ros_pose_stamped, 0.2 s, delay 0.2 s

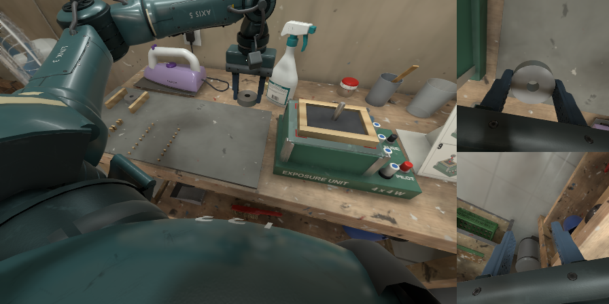R 289 -365 163, 1 -1 -100, 49 87 -1, 50. L 482 263 141, 0 0 -100, -36 93 0, 54. Base. Head 36 50. Camera 92 45 429, 52 38 -77, 59 -81 0
right_pose: {position: {x: 0.2893, y: -0.3655, z: 0.1635}, orientation: {x: 0.252, y: 0.968, z: -0.005, w: 0.005}}
right_gripper: {position: 0.0502}
left_pose: {position: {x: 0.4816, y: 0.2629, z: 0.1406}, orientation: {x: 0.184, y: -0.983, z: -0.001, w: 0.001}}
left_gripper: {position: 0.0538}
base: {forward: 0.0000, left: 0.0000, turn_left: 0.000}
head: {pan: 0.628, tilt: 0.874}

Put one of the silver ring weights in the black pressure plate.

right_pose: {position: {x: 0.2892, y: -0.3657, z: 0.1632}, orientation: {x: 0.252, y: 0.968, z: -0.005, w: 0.005}}
left_pose: {position: {x: 0.5039, y: 0.1683, z: 0.1763}, orientation: {x: 0.189, y: -0.982, z: 0.000, w: 0.001}}
left_gripper: {position: 0.0438}
base: {forward: 0.0000, left: -0.0001, turn_left: 0.000}
head: {pan: 0.625, tilt: 0.874}
